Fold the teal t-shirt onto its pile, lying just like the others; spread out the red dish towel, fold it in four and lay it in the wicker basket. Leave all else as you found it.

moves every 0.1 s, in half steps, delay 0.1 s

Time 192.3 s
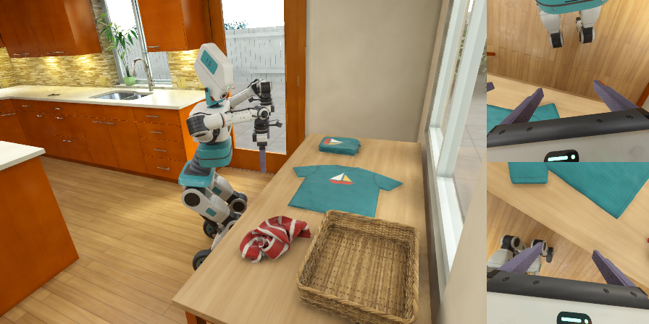C524 R515658586500600500494500400128e447591554 L526646663500600500506500600128e521591737

hold
R500496500 L500496500
R500482500e500482500 L500482500e500482500
R500466500e500464500 L500466500e500464500
R500454500e500454500 L500454500e500456500
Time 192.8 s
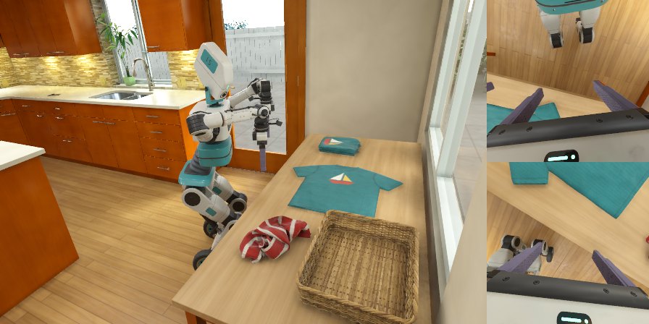C524 R515655586500600500494500400128e446590555 L526643663500600500506500600128e521590737

R500448500e499454502 L500448500e498454499
R500450500e499456502 L500450500e498454499
R500456500e500458500 L500456500e500458500
R500458500e500458500 L500458500e500458500
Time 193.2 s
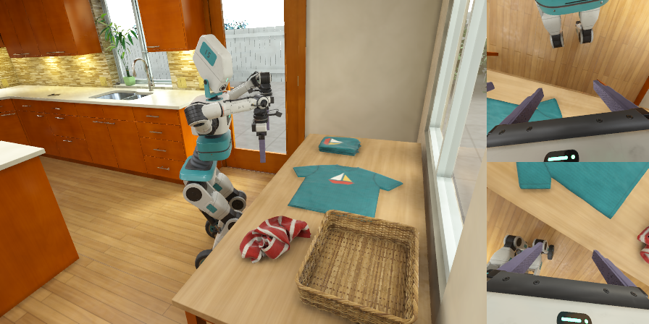C524 R515645586500600500494500400128e446580555 L526632663500600500506500600128e520580736

R500460500e500458500 L500460500e500458500
R500464500e500460500 L500464500e502460501
R500476500e502468497 L500476500e503468502
Re504486498
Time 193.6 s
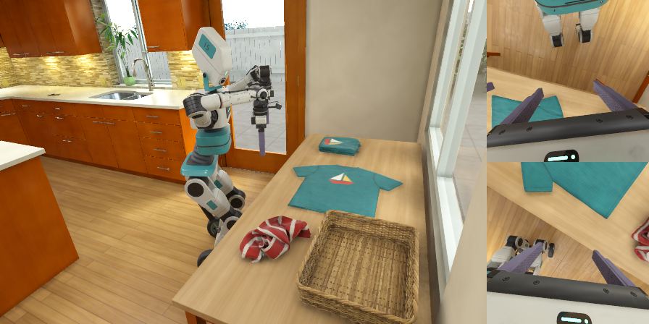C524 R515636586500600500494500400128e446570555 L526624663500600500506500600128e520571736

hold
hold
hold
hold
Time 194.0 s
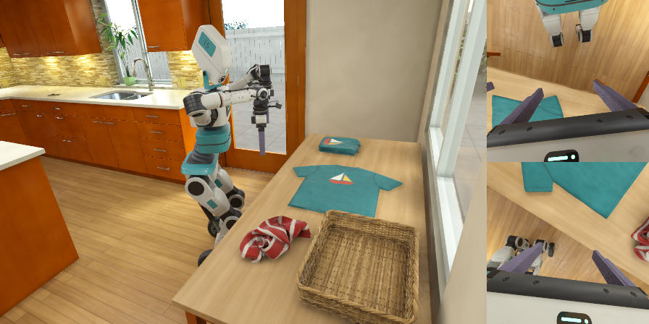C524 R515636586500600500494500400128e447569554 L526623663500600500506500600128e521569737

B500500498
B500500489
B500500473
R498500499 B500500457
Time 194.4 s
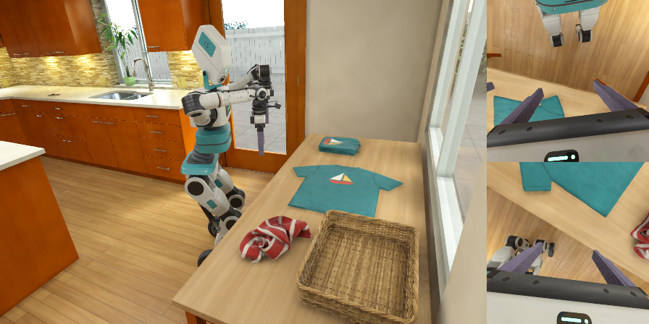C524 R513636584500600500492500400128e445569554 L526623661500600500508500600128e521569736

R497500498 B500500445
L499500497 B500500437
R498500499 B500500433
B500500434
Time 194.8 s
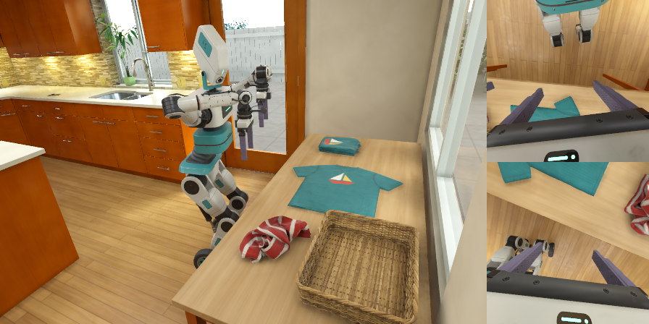C524 R494636572500600500475500403128e424569554 L520623645500600500525500597128e528569721

B500500439
B500500449
B500500463
R502500501 B500500479
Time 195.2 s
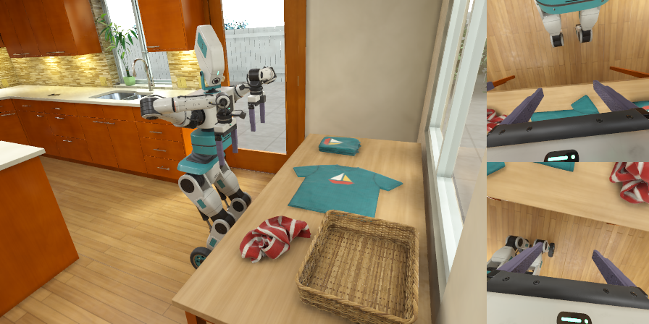C524 R473636564500600500458500409128e400569558 L512623631500600500542500591128e533569703

L501500503 B502500494
R504498501 B511500501
B524500501
R504502498 B537500500
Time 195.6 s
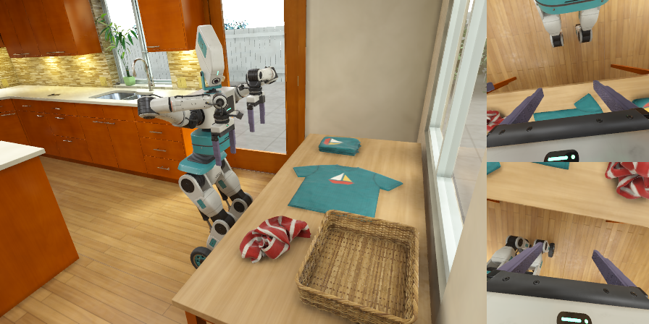C524 R474635562501600500456500410128e397569559 L513623629501600500544500590128e536569699

B548500500
L503500499 B556500500
B560500500
B562500500
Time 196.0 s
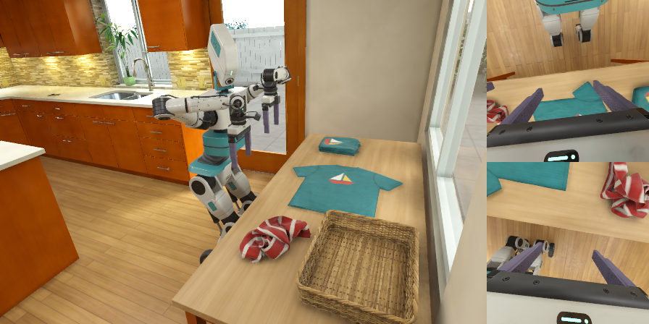C524 R493636552500600500456500410128e415569551 L533623619500600500544500590128e553569691

B561500500
B557500500
B549500500
B540500500
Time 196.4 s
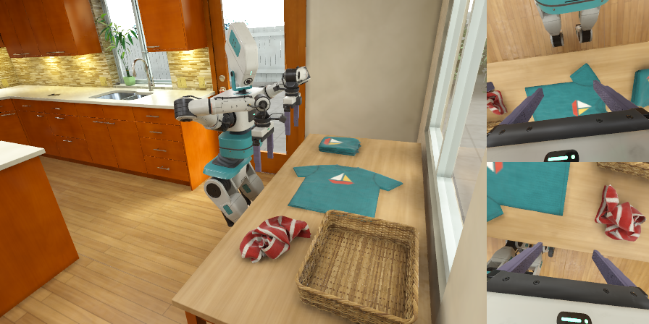C524 R517636541500600500456500410128e439569539 L557623608500600500544500590128e577569679

B529500500
B516500500
hold
hold
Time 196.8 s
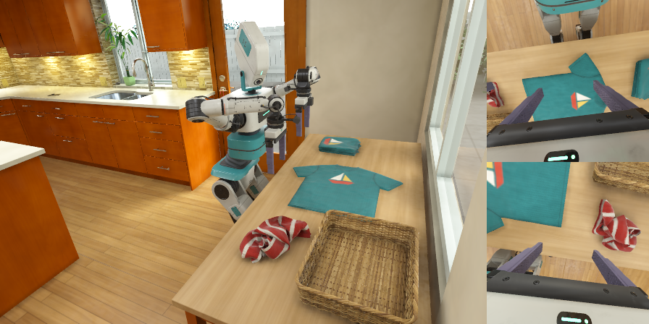C524 R527636536500600500456500410128e452569533 L567623603500600500544500590128e589569673

hold
hold
hold
hold
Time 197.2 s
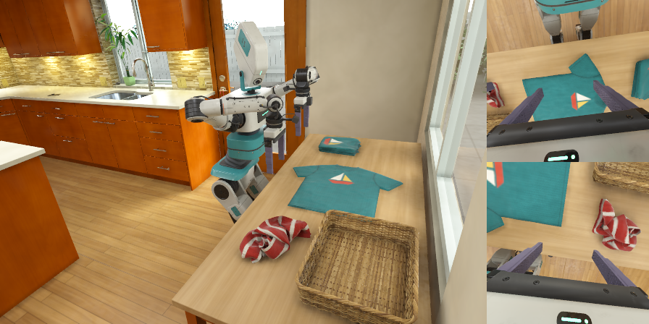C524 R526636536500600500456500410128e451569533 L566623603500600500544500590128e589569674

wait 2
R499500497
R496502495501500498500
R494504491502498497500e488510499
R493504488502498497500e486510500
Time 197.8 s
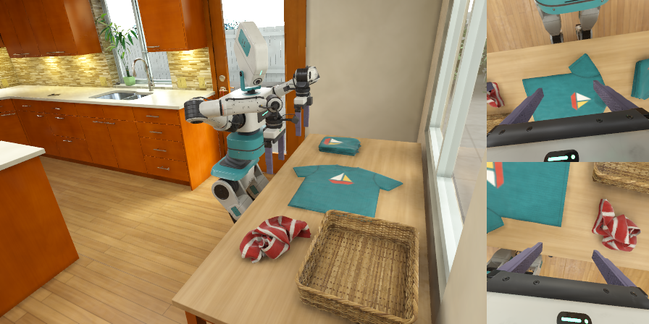C524 R526636536501600501457501410128e451570533 L566623603500600500544500590128e589569674

R493506486502498497500e483514500
R490508483503496495500e481522499
R490510483506494495500e478528497
R490514483507492493500e478530497
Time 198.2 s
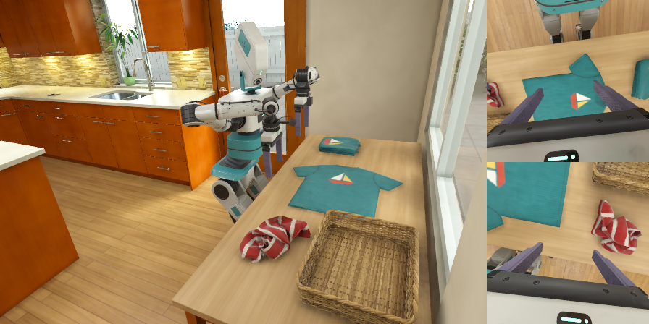C524 R524638532504600503459505409128e447573533 L566623603500600500544500590128e589569674

R492520483507492493500e479536495
R496522485506490492500e482540495
R498526489508486491500e485544494
R500530493508482491500e488548492
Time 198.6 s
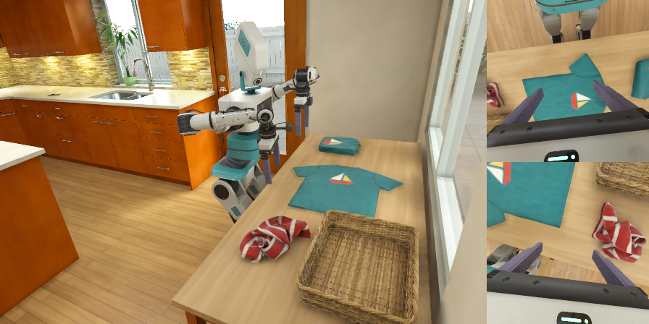C524 R523642529510599510467513407128e442581532 L566623603500600500544500590128e589569674

R507532497507478490500e494548491
R513534502507476490500e503554488
R520536506507474490500e509552487
R527536511507470490500e516550484
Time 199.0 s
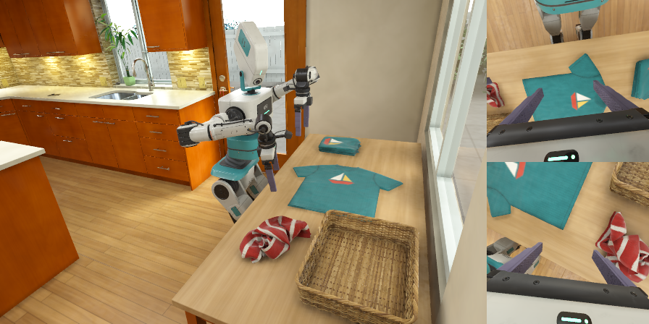C524 R525649529515597518484521403128e441592530 L566623603500600500544500590128e589569674

R533534515505466489500e527546482
R538532519502462489500e533544484
R541528521500462490500e540540481
R543524522498460492500e546528483 Le498498499
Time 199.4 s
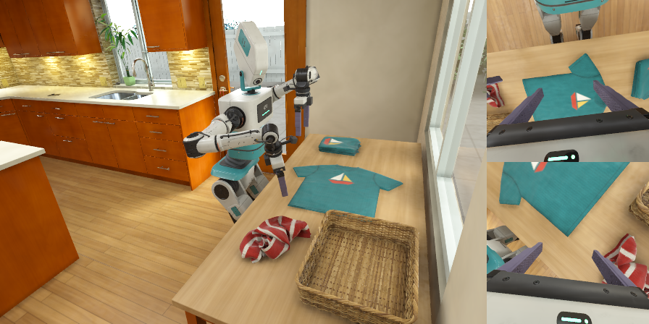C524 R532657532517595526512524404128e446603526 L566623603500600500544500590128e589569674

R545520523496458492500e548516482
R548516523493454493500e557512483
R545512519489456495500e556502485
R539510514488458497500e554494488
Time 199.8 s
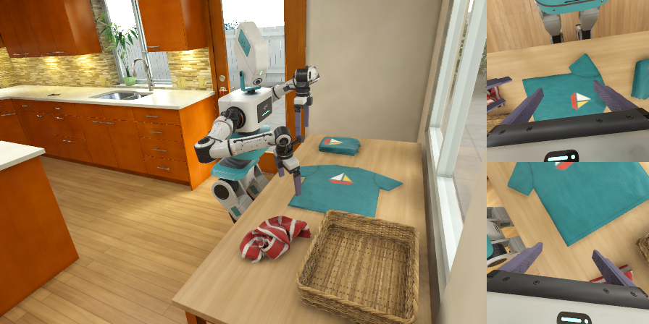C524 R542661537513595528543520412128e457608523 L566623603500600500544500590128e589568674

R537504510488460497500e550488490
R533502508487462498500e547480491
R529500503484464499500e543478493
R526496498483468500500e540474498 Le500500500
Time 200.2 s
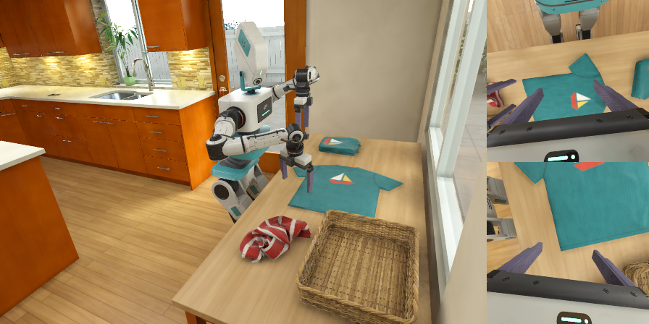C524 R550662539507598521568511428128e469605521 L566623603500600500544500590128e589568674

R522494493484470502500e539472500
R517492490484474502500e530470501
R513492487484476502500e525470502
R513490487486480503500e521478502
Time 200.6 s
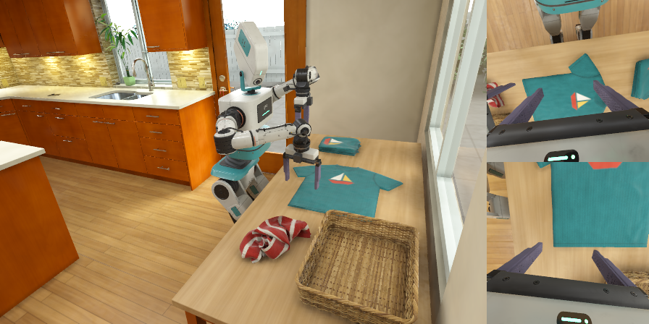C524 R554660538503599510583504444128e477599521 L566623603500600500544500590128e589568674

R511490488489484502500e518480502
R507494490491488503500e515480503
R506494492492492502500e511486502
R503494495494494501500e506490502
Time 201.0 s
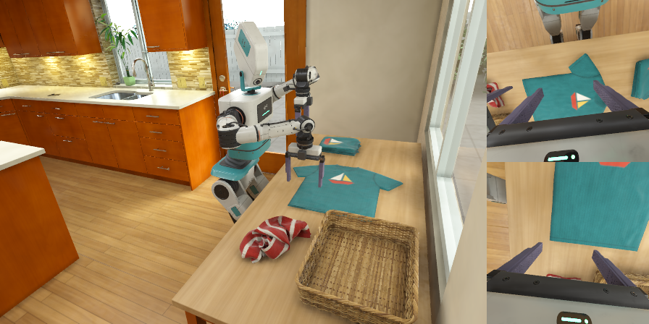C524 R556659535500600502589501454128e482594522 L566623603500600500544500590128e589569674

hold
hold
hold
R500504500 L505506503500494500500
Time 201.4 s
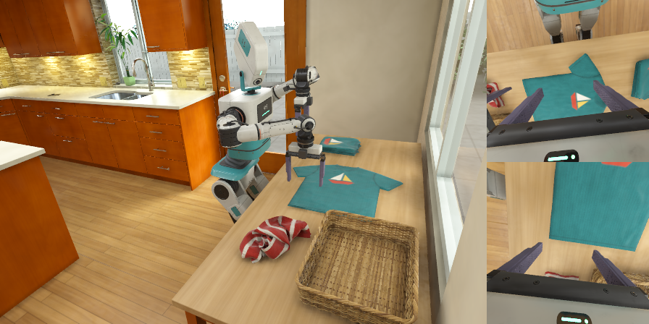C524 R556658535500600500589500455128e483593522 L566623603500600500544500590128e589569674

R501506498500500500493 L512514508500488500493
R501508498 L520524513500482500500
R503510499500500500486 L525532517500476500486
R502514501 L530538520500468500500
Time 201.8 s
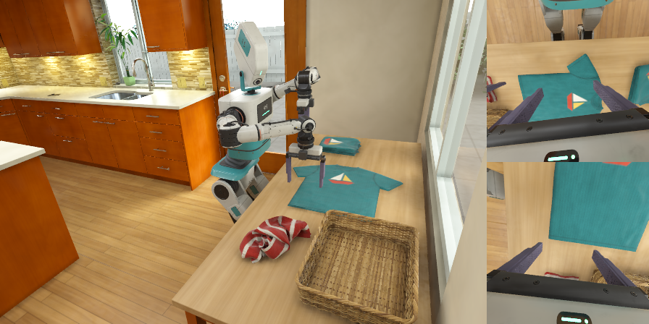C524 R557659535500600500589500455128e483593522 L569627605500600500534500594128e591570676

R503514499500500500479 L535542524500464500479
R503516499 L536542525500464500500
R503516499500500500493 L536542525500464500493
R500516500 L535544524500464500500
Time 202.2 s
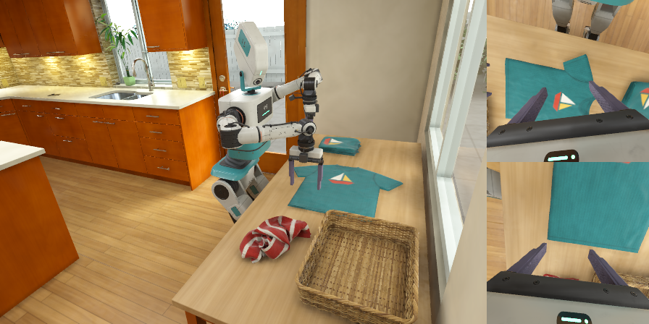C524 R557663534500600500589500455100e483594522 L577636611500600500508500600100e595573682

R503514499498500499493 L535544524500464500493
R503514499 L536544525500464500500
R503514499500500500494 L536542525500464500494
R503516499 L535542524500464500500
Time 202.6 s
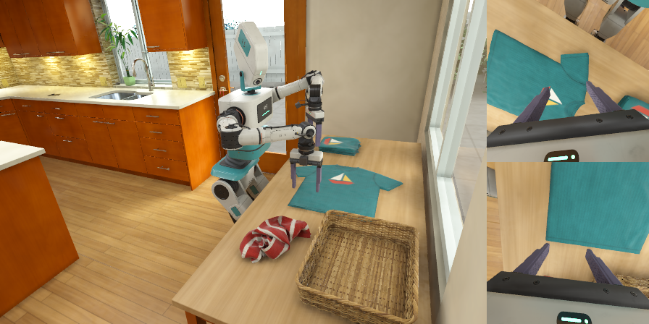C524 R558666534500600499589500455087e484595522 L584646616500600500480500598087e599577689

R503516499500500500493 L536544525500464500493
R503516499 L536544525500464500500
R503514499501500498493 L536544525500464500493
R501516498 L534542525500464500500e507512522
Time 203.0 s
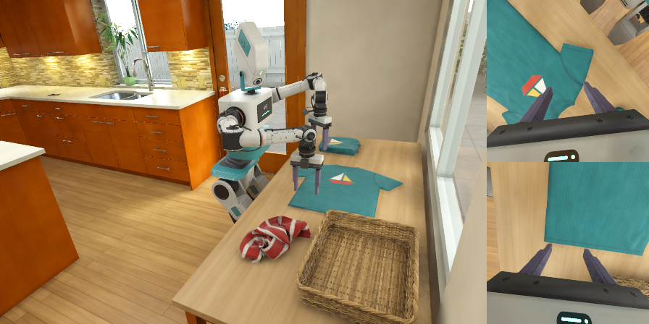C524 R558669534500600500589500455073e484597522 L592655621500600500454500589073e602581695

R501516498500500500493 L535542524500464500493e506510523
R503514499 L536544525500464500500
R502514501500500500493 L536544525500464500493
R500516500 L535542524500464500500
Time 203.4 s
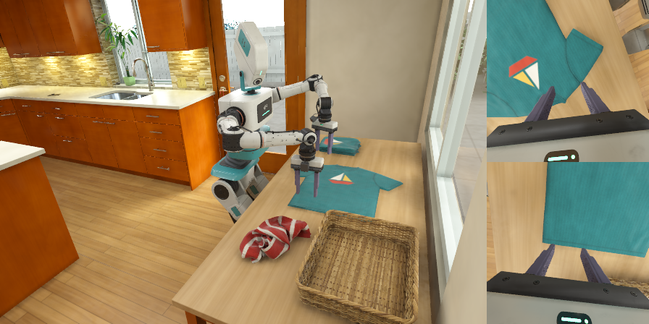C524 R559673534500600500589500455059e485598521 L600665627500600500431500573059e603585700

R501516498500500500495 L535542524500464500495
R503514499 L533540522500468500500
R503512499 L528532519500472500500
R501508498 L520524513501478498500
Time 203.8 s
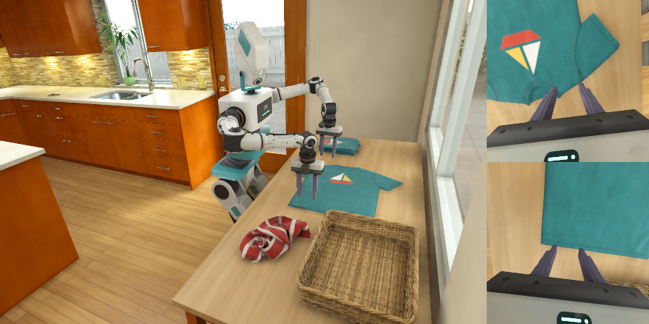C524 R559676534500600500589500455054e485599521 L607674632499600500415500553054e604589705

R501506498 L515516510501486498500
L508508506500494500500
R500502500500500500497 L502504501500498500497
hold
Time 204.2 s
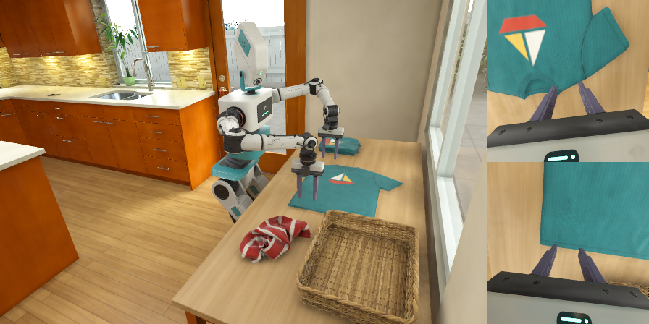C524 R559677534500600500589500455054e486599521 L610677634500600500410500545054e605591706

R500500500
hold
hold
hold
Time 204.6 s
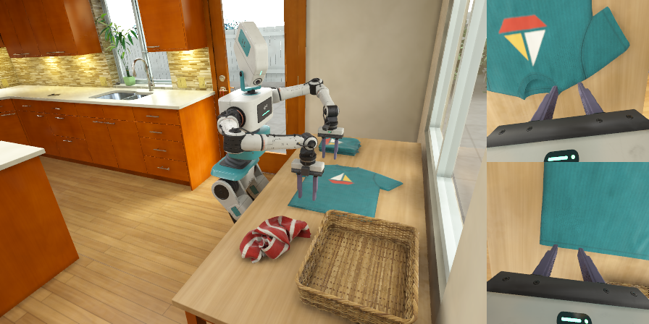C524 R559677534500600500589500455051e486599521 L610677634500600500410500545051e605591706

hold
R500504500 L500504500
R500508500 L500510500
R499516502 L500516500
R501522503 L501520498
R501526503 L501526498
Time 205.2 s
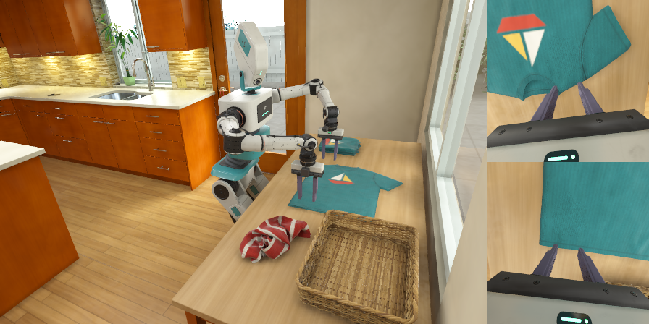C524 R559679534500600500589500455051e486600521 L610679634500600500411500545051e605592706

R502528501 L501528498
R502526501e504502501 L498526499
R502522501 L498522499
R500516500 L501518498
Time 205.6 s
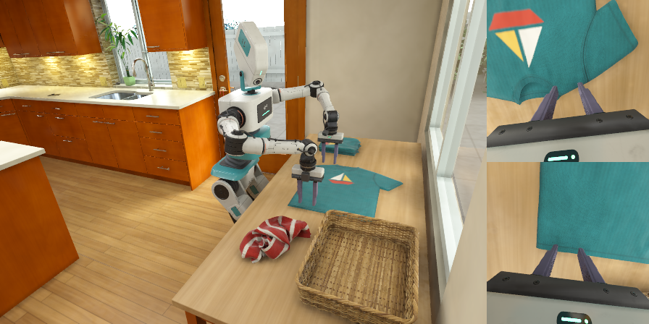C524 R559685534500600500589500455051e487602522 L610685633500600500411500545051e605595705

R499514502 L500514500
hold
hold
hold
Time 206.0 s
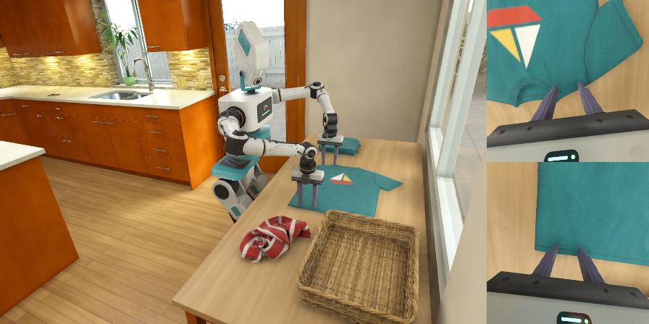C524 R559688535500600500589500455051e487602522 L610688633500600500411500545051e605596704

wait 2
R500502500 L500502500
R500504500 L500506500
L500508500
R500502500 L500508500
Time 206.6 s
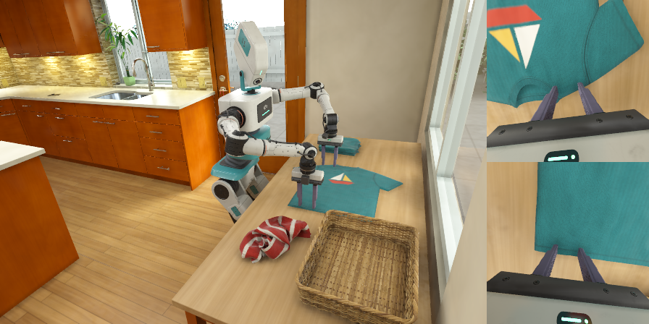C524 R559688535500600500589500455051e487602522 L609688633500600500411500545051e606597704

R500504500 L500506500
L500506500
R500502500 L500506500
R500502500 L500506500
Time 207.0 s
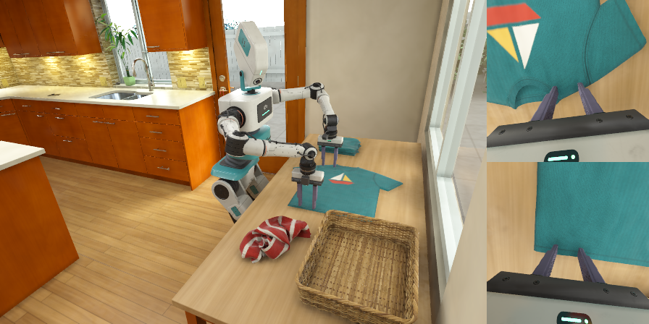C524 R559689535500600500589500455051e488603522 L610690633500600500411500545051e606597704

R500504500
L500504500
R500504500
L500506500
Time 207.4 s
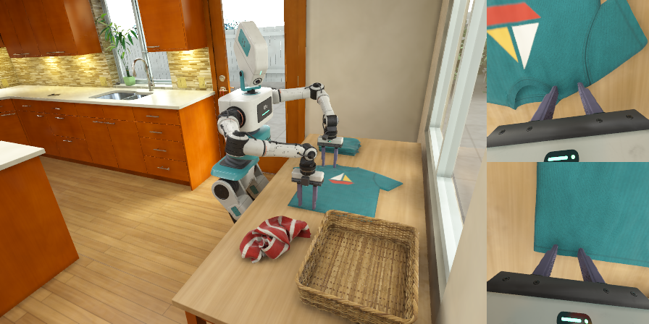C524 R559689535500600500589500455051e488603522 L610690633500600500411500545051e606598704

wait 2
R501502498
R501504498
R500506500
L500508500
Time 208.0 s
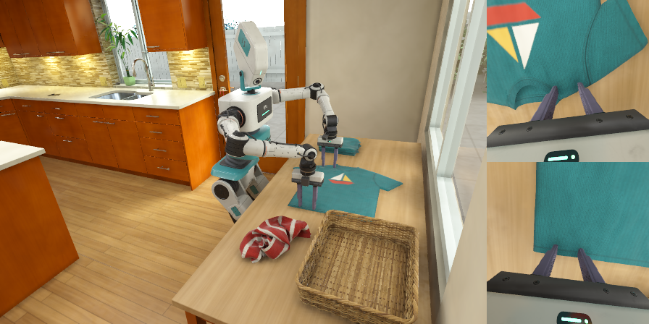C524 R559690535500600500589500455051e488603522 L610690633500600500411500545051e606598704

R500506500
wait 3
R500508500
hold
R500506500
hold
hold
R500508500500498500496 L500506500499500502496
hold
